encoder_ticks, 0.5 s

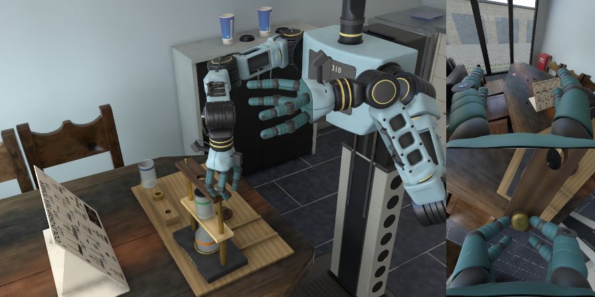R joints 85 0 -84 66 83 -93 -148, 500 56 316, 1 -1 -100, -83 -55 0, 28, tips 18 -22 131, 19 22 131, -19 22 131, -19 -23 131. L joints 29 47 14 131 -120 67 -76, 518 271 645, 93 -37 -7, -37 -93 2, 112, tips 19 66 131, 19 -66 131, -19 -66 131, -19 66 131. Torso joints 759. Base. Camera 900 886 992, -38 -77 -51, -88 47 -6
3016,2050,1091,2800,2987,986,361,28,18,-22,131,19,22,131,-19,22,131,-19,-23,131,2381,2582,2210,3544,687,2807,1185,112,19,66,131,19,-66,131,-19,-66,131,-19,66,131,759,0,0,2048

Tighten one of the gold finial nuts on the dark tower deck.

3019,2066,1086,2824,2999,988,185,28,19,-22,131,19,22,131,-19,14,132,-19,-16,131,2382,2582,2210,3543,687,2807,1185,112,19,66,131,19,-66,131,-19,-66,131,-19,66,131,758,0,0,2048
